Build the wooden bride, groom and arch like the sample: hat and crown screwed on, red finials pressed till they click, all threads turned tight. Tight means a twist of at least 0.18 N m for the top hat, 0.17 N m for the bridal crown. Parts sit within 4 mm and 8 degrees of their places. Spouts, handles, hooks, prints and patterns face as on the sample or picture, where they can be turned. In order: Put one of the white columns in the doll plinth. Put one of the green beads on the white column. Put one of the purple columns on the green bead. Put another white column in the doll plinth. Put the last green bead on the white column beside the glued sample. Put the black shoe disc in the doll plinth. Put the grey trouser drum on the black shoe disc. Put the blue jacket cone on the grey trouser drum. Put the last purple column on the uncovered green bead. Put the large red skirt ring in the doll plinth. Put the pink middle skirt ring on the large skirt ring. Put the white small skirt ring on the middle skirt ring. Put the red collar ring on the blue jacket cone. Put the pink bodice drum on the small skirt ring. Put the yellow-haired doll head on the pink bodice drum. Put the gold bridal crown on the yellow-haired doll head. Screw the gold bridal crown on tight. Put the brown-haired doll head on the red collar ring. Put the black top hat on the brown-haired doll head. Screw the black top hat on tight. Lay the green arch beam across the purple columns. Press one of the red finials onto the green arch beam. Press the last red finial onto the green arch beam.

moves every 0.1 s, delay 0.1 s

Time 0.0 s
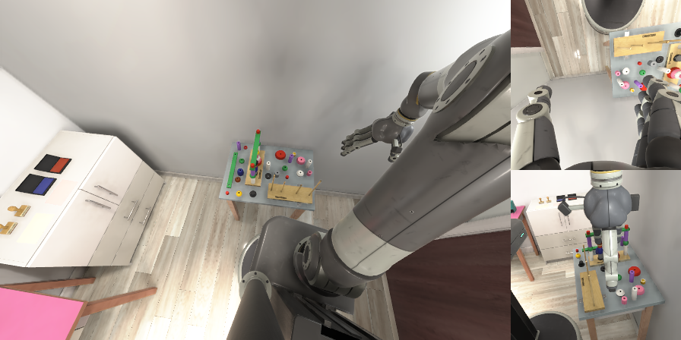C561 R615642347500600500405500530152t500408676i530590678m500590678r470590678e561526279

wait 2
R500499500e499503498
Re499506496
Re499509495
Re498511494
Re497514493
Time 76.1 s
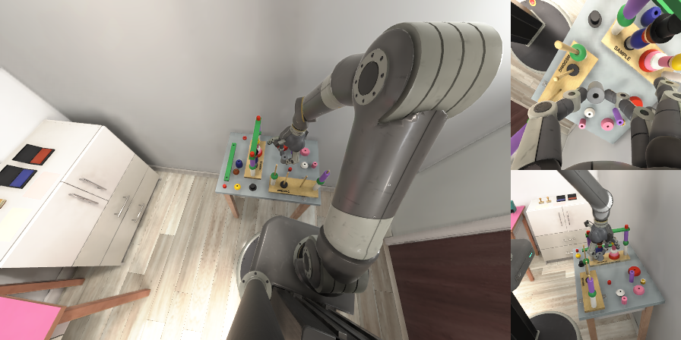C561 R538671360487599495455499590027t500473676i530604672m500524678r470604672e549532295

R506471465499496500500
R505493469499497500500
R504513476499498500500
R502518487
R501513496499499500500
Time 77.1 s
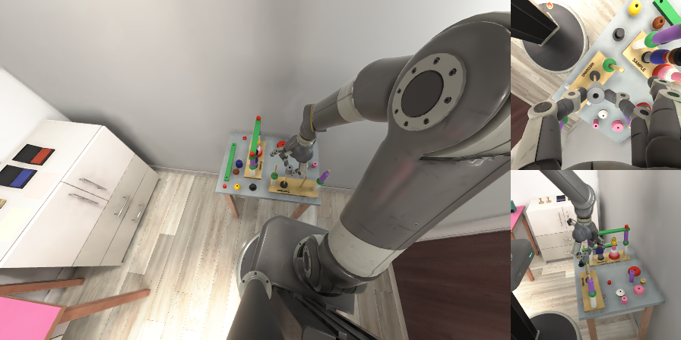C561 R541666343488599493449500586027t500473676i530597676m500524678r470598676e550525280

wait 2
R500503499
R501507499501500499500
R501509500
R500511500
R500519500
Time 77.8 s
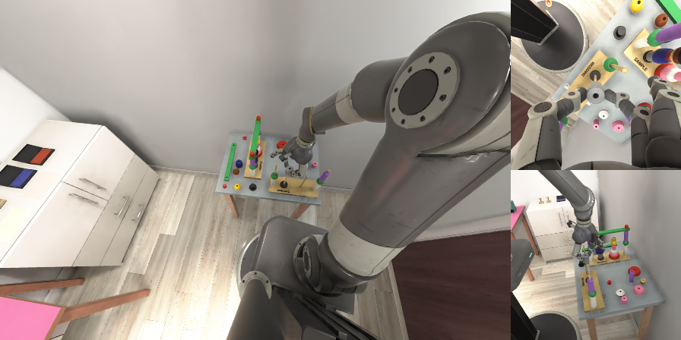C561 R541669342489599494449499586027t500473676i530597676m500524678r470598676e550526282

R500527500
R500533500
R500537500e499516533
R500538500500500501500e500518534
R500537500e504520532
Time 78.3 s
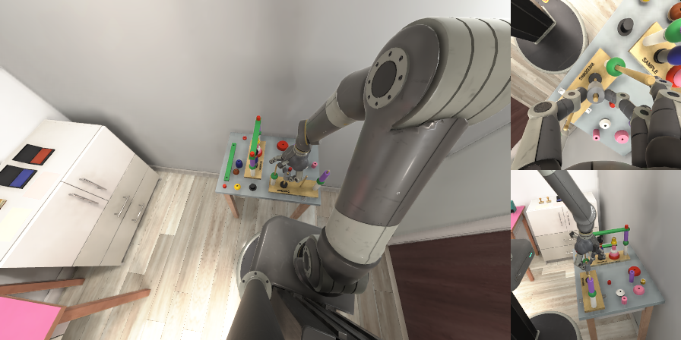C561 R541684343488599493449500586027t500473676i530597676m500524678r470598676e550532295

R501533500500500501500
R501526500499500502500t500507498m500489497r500499500
R501515500499500503500t500502499m500496499
R501506500499500503500t500499500m500501500r500501500
R500501500t500498500m500502500r500501500
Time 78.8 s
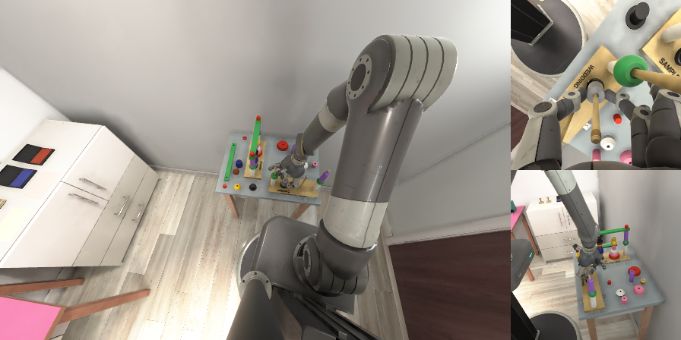C561 R541700342485599491449500586028t500473676i530597676m500524678r470596676e554541309

R500500500500500501500t500497500m500503500
Rt500496500m500504500
Rt500495500i500513492m500505500r500513492
Rt500497500i500520487r500520487
R500499500t500497500i500520487m500503500r500520487
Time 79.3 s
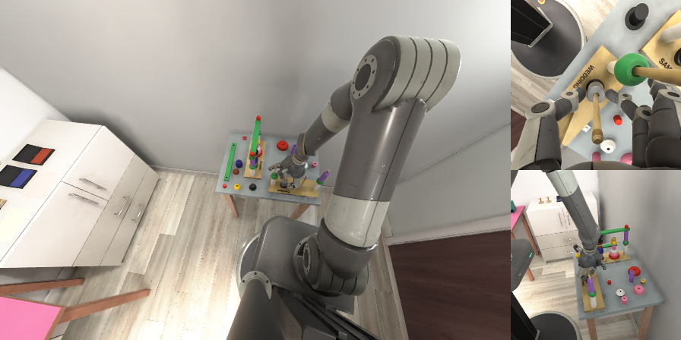C561 R541701343483598491449499586037t500469676i530599675m500529678r470599675e556542310

R500493500t500492500i500515489m500507500r500515489
R500484500t500493500i500510492r500509493
R500470499r500506495
R500459499i500504497
R498453501
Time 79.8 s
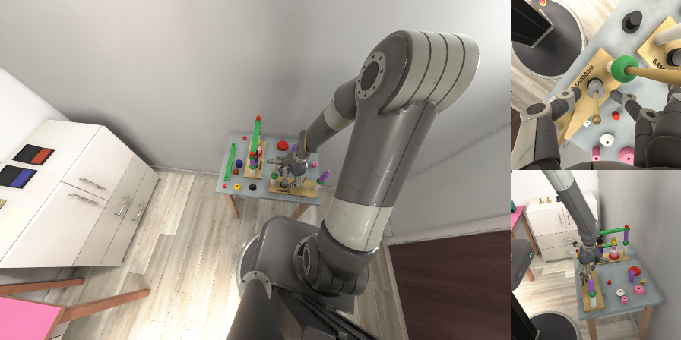C561 R541693342483598491449499586052t500461676i530622659m500537678r470623659e555537304

R495451503r500501499
R490451506500501499500
R484453509500501498500
R477457512500501498500
R471462515501501497500
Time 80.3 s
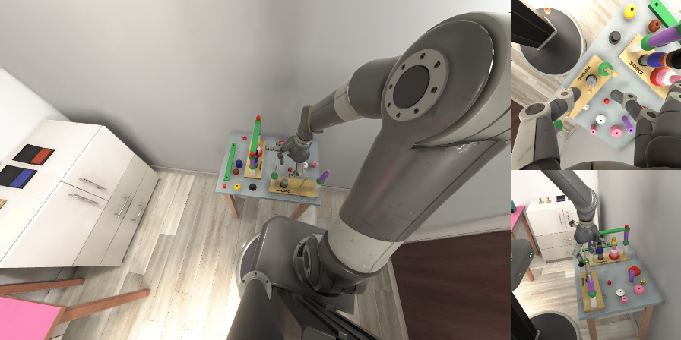C561 R537667345485599492450499587053t500460676i530625657m500537678r470624658e550526283

R465472519501502496500
R459482522502502496500
R455491524502502496500
R454495524502502495500
R454496523503502495500
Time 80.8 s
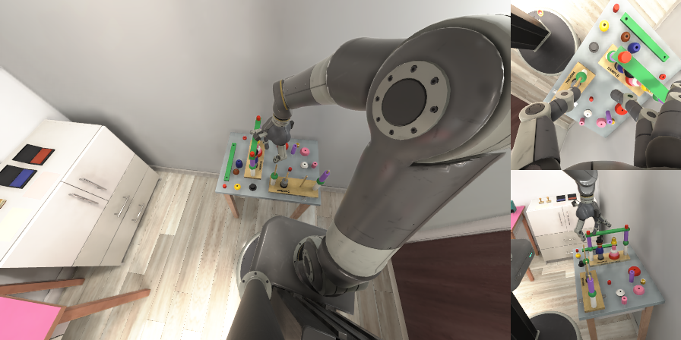C561 R517653355492600496453500588053t500460676i530624657m500537678r470623658e543526281

R454496524503502496500
R455497524503502496500
R455501524503502495500
R458511521503502496500
R463523519502501497500
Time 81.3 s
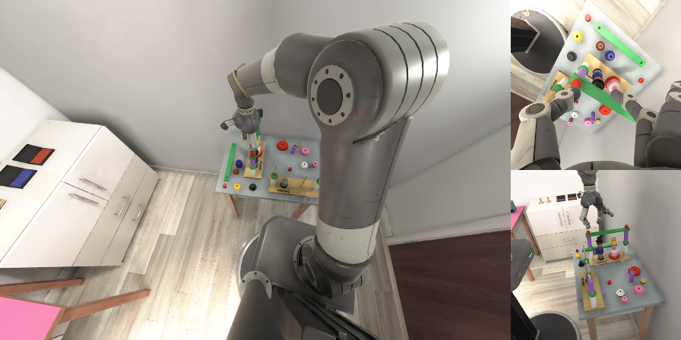C561 R491652369502600500457501590053t500460676i530624657m500537678r470623658e531533294

R474536514502501498500e473522523
R485545509502501498500
R492549504
R498550502
R501551501
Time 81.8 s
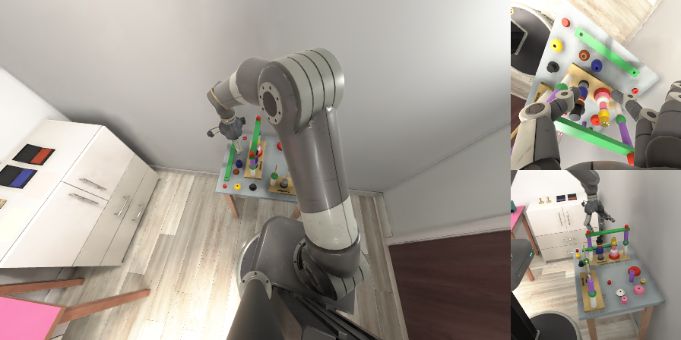C561 R478672376507600502459501591054t500460676i530624657m500537678r470623658e518546307

R501549500
R501543499
R502535499
R502524499
R501514500
